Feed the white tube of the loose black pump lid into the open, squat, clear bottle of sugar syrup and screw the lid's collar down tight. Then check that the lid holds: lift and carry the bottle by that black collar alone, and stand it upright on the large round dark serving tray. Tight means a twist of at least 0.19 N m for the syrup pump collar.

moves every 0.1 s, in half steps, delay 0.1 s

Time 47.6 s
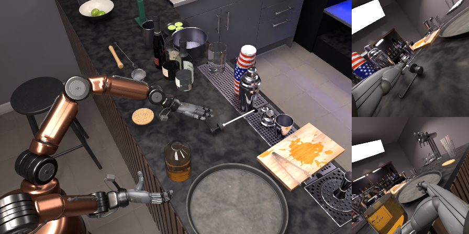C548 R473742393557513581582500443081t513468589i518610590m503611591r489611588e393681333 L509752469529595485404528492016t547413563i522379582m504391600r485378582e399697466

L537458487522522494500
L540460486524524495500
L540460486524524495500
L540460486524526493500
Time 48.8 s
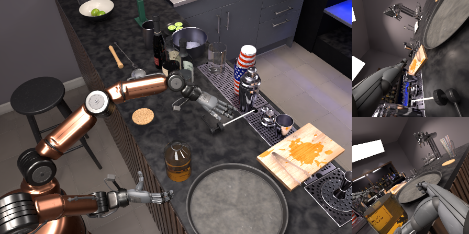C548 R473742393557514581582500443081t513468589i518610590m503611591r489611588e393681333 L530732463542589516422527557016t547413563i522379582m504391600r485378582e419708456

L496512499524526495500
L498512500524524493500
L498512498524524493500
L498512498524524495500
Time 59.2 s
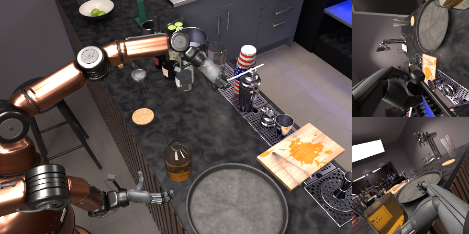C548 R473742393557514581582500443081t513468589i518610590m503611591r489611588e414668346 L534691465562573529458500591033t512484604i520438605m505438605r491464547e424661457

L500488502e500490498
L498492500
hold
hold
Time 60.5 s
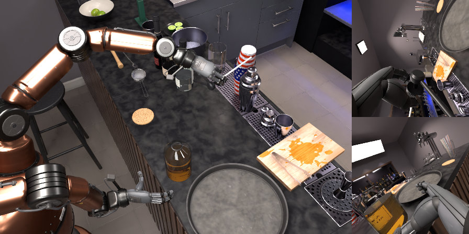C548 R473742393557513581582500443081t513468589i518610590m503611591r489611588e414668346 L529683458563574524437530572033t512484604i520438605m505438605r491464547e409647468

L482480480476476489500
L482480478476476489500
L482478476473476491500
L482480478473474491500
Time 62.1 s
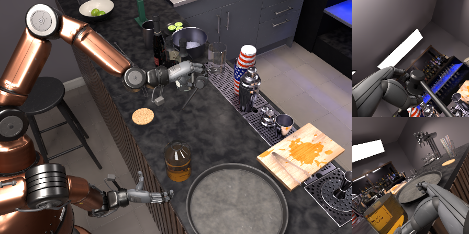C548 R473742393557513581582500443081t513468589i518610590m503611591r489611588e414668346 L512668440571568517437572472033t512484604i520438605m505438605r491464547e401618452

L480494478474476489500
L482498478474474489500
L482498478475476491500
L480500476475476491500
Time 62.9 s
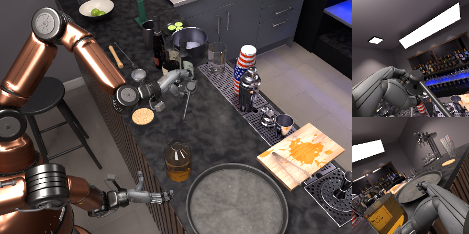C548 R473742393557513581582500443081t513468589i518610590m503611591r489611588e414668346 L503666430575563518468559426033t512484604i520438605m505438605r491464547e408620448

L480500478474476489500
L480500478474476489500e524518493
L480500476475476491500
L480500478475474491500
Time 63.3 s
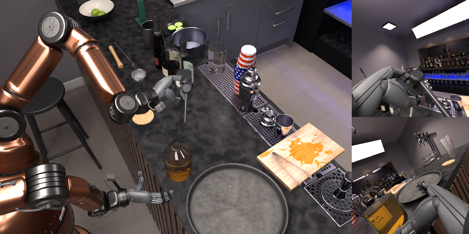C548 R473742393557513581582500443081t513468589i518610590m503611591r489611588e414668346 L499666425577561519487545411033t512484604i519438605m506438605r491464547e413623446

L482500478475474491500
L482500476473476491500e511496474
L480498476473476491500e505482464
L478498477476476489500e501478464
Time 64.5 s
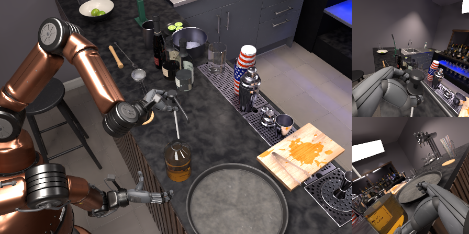C548 R473742393557513581582500443081t513468589i518610590m503611591r489611588e414668346 L490666415578557526531500405033t513484605i519438605m506438605r491464547e417620433

L496508499497500504500
L494518499494498507500e499496496
L496526501e500494490
L498528500500500502500
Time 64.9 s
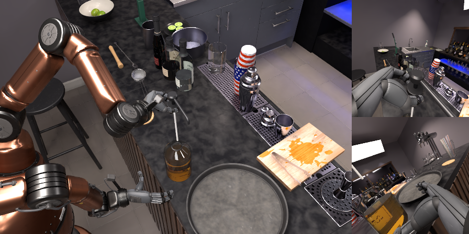C548 R473742393557513581582500443081t513468589i518610590m503611591r489611588e414668346 L490668415576560525532499405033t513484605i519438605m506438605r491464547e417620433

L498534500
R502500502 L498540500
R514502519 L498550502
R529504538 L498560500t501477494
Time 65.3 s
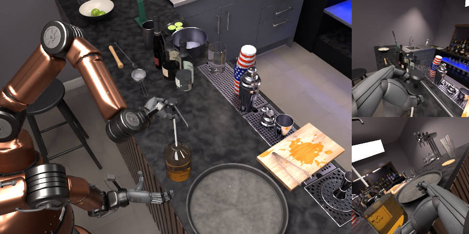C548 R473742394557513581582500443081t513468589i518610590m503611591r489611588e414668346 L490676415576560525532499405033t513484605i519438605m506438605r491464547e419621432

R535506548 L498564500
R536506546 L500564500
R534506546 L498564500e526540501
R534506546 L498562500e526542501
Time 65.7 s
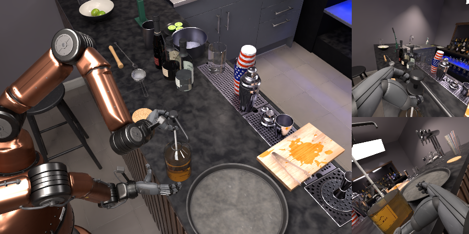C548 R480743403557513581582500443081t513468589i518610590m503611591r489611588e413673351 L490690415576561525532499405033t513484604i519438605m506438605r491464547e425628432

R532506543 L498562502e525540499
R529504538 L498562502e523540497
R521502529 L498550500
R511500516 L498534500
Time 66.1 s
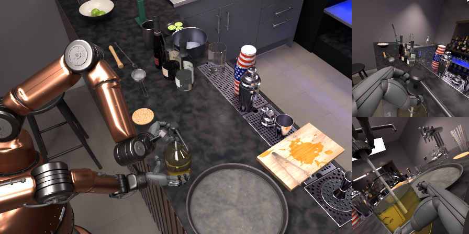C548 R487745413557513581582500443081t513468589i518610590m503611591r489611588e411680356 L489704415576561525532499405033t513484604i519438605m506438605r491464547e430637431

R505498507 L498518500
hold
hold
hold
Rt500505504i500495504m500494504r500495504
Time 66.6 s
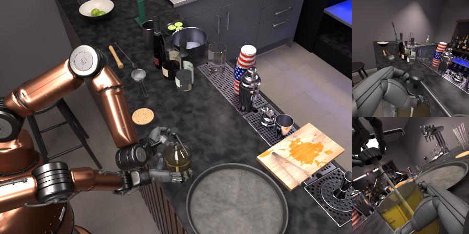C548 R489745415557513581582500443081t513468589i518610590m503611591r489611588e410682357 L489709415576561524532499405033t513484604i519438605m506438605r491464547e432640431

hold
Rt500504504i500495504m500495504r500495504
Rt500502502i500495504m500496504r500495504
Rm500496503r500495504
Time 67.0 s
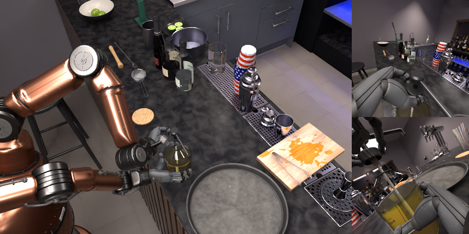C548 R489745415557513581582500443081t513473593i518605594m503605595r489606592e410682357 L489709415576561524532499405033t513484604i519438605m506438605r491464547e432640431

Rt500502501i500495503m500495503r500495504
Rt500503502i500495504m500494504r500494504
Rt500504502r500494504
Rt500503502i500496503m500496503r500494503
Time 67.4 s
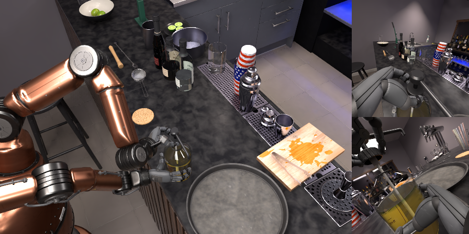C548 R489745415557513581582500443081t513476595i518599598m503599600r489599597e410682357 L489709415576561524532499405033t513484604i519438605m506438605r491464547e432640431

Rt500504503i500493504m500495503r500494503
Rt500505503i500493504m500495503r500494503
Ri500499501m500495503
Rt500504502m500494502r500501500
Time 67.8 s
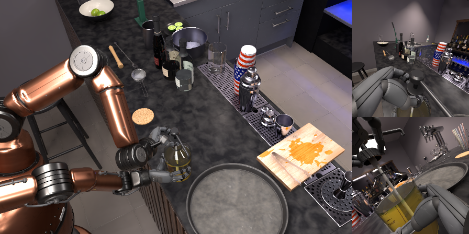C548 R489745414557513581582500442081t513481598i518595601m503594603r489592601e410682357 L490709415576561524532499405033t513484604i519438605m506438605r491464547e432640431

Rt500503502i500500499m500499500r500501499
Rt500503502r500501499
R497500504t500504503
Rt500505503
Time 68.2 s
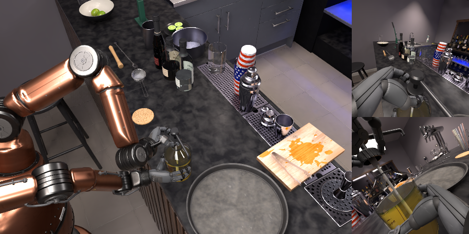C548 R489745415557513581582500442081t513485601i518596600m503595603r489594600e410682357 L490709415576561524532499405033t513484604i519438605m506438605r491464547e432640431

Rt500505502
Rt500506502i500498501m500497501
Rt500512503i500494502m500494501 Li500511498m498511497
Rt500518504i500490504m500492502r500498501
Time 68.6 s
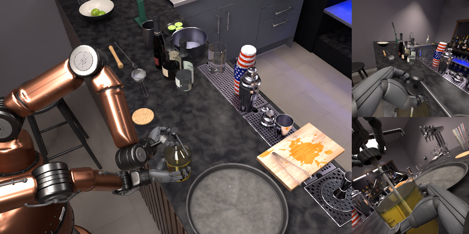C548 R489745415557513581582500442081t513487602i518596600m503596603r489594600e410682357 L489709415576561524532499405033t513484604i519438605m506438605r491464547e432640431

Rt500519504
hold
Rr500497501
hold
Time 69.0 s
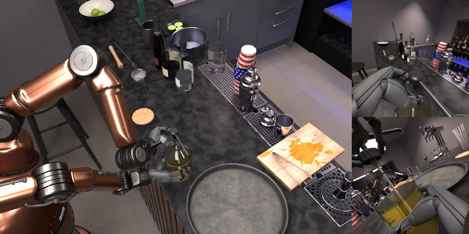C548 R489745415557513581582500442081t513491603i518595601m503595603r489594600e410682357 L489709415576561524532499405033t513484604i521438605m504438605r491464547e432640431

hold
L502500500500500502500
L506500501499500506500
L506502501496500507500
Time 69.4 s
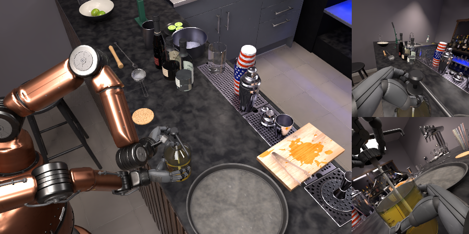C548 R489745415557513581582500443081t513490603i518595601m503595603r489594600e410682357 L490709415575562524532499405033t513484604i521438605m504438605r491464547e432640431

L506504501496500507500
L506504501499500506500
L502508500
L500510500
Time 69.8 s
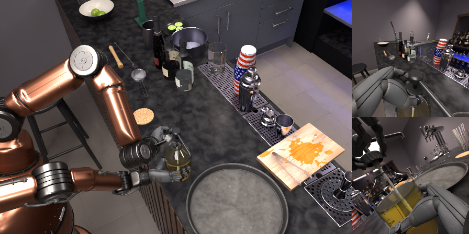C548 R489745415557513581582500443081t513490603i518595601m503595603r489594600e410682357 L491710415572566523532499405033t513484604i521438605m504438605r491464547e432640431

L500510500
L500508500
L500508500
L500510500
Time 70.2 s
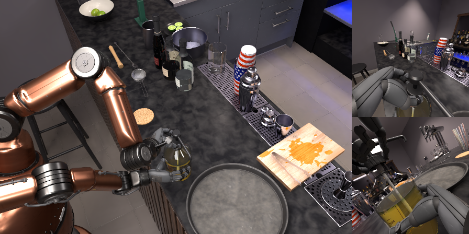C548 R489745415557513581582500443081t513490603i518595601m503595603r489593600e410682357 L491712415572566523532499405033t513484604i521438605m504438605r491464547e433642431

L500510500
R500500500 L500500500
hold
hold
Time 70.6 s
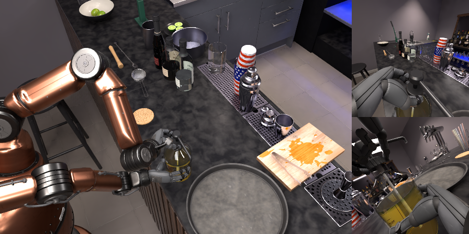C548 R489745414557513581582500442081t513490603i518595601m503595603r489594600e410682357 L491713415572565523532499405033t513484604i521438605m505438605r491464547e433642431

hold
hold
hold
hold
L498500500i498512497m501511496
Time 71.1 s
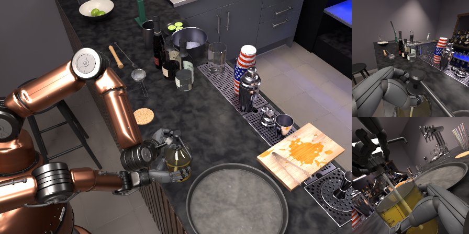C548 R489745415557513581582500442081t513490603i518595601m503595603r489594600e410682357 L491713415572566523532499405033t513484604i521438605m505438605r491464547e433642431

L496498499
L494500499498498498500
L496500499500498492500
L498504500502500492500
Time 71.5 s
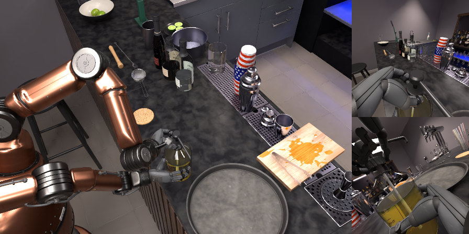C548 R489745415557513581582500443081t513490603i518595601m503595603r489594600e410682357 L491713415572565524532499405033t513484604i520438605m506438605r491464547e433642431

L498506500503500496500
L500508498500500498500
L500508498
L500508498
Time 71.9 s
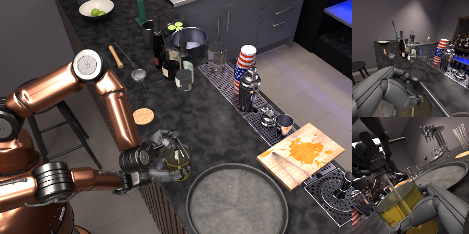C548 R489745415557514581582500443081t513490603i518595601m503595603r489594600e410682357 L490714415574562524533498405033t513484604i520438605m506438605r491464547e434643430

L500510498
L500510498
R500500498 L500498498
R500500498
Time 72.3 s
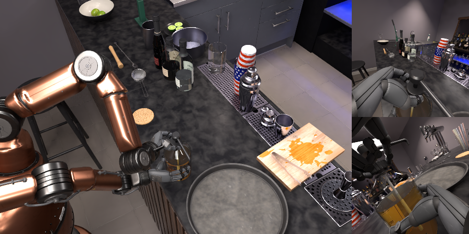C548 R489745415557514581582500443081t514490603i518595601m503595603r489593600e410682357 L490716415575562524532498405033t514483604i521438605m507438605r491464547e434644430

hold
hold
hold
hold
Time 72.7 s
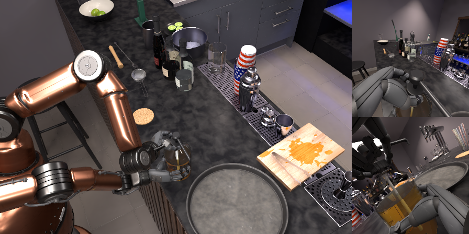C548 R489745415557514581582500443081t514490603i518595601m503595603r489593600e410682357 L491715415575562524532498405033t513483604i521438605m506438605r491464547e434644430

L500500500500514500500
L500500502500530498500
L499500504500538498500
L499500504498538500500
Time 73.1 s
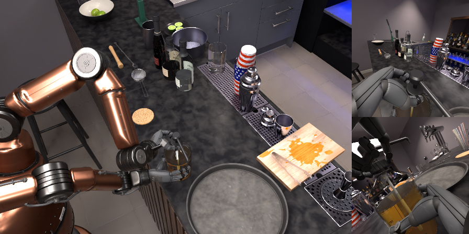C548 R489745415557513581582500443081t514490603i518595601m503595603r489593600e410682357 L491715415577562516522498402033t513483604i521438605m506438605r491464547e432642433

L502500502498536500500
L502498502500536500500
L502498502500538500500
L502500502500538500500e472484535
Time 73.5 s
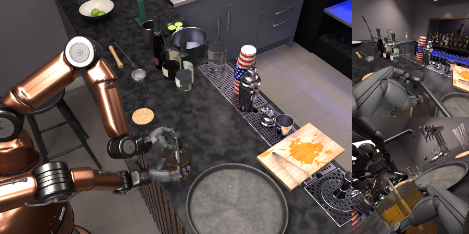C548 R489745415557513581582500443081t514490603i518595601m503595603r489593600e410682357 L490715416578562494494498400033t513484604i521438605m506438605r491464547e427636439

Rt497517503 L501498504498536500500t503477493m499511497
L503498505498536500500
L504498503498538498500
L504498503500538498500
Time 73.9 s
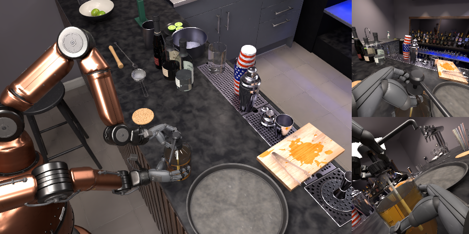C548 R489745415557514581582500442081t514490603i518595601m503595603r489593600e410682357 L490715416573562472466498406033t512484604i520438605m506438605r491464547e420632446

L504498503500536500500
L505498503498536500500
L505496503498538498500
L505496503498538498500
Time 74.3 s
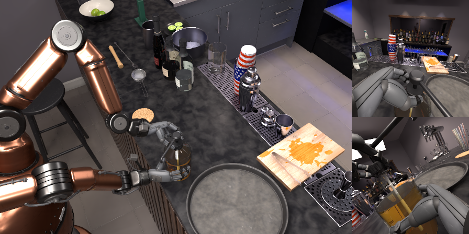C548 R489745415557514581582500442081t514490603i518595601m503595603r489593600e410682357 L491716416562562453441498419033t512484604i520438605m506438605r491464547e414630452

L506496501500536500500
L506496501500536500500
L504496501498538498500
L504496503498538498500
